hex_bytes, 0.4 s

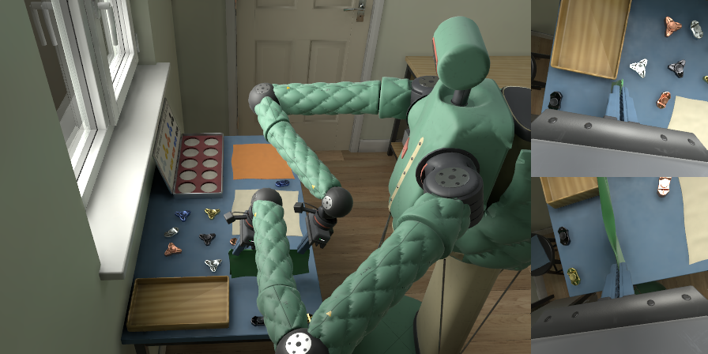R 137 1078 997, -42 91 -2, -5 0 100, 3. L -62 1077 985, -42 91 -3, -5 1 100, 3. Base. Camera 1217, 1 63 78, 100 -2 0

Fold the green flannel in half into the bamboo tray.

84F7F5785800800800FFF84F808785800800800FFF800800800
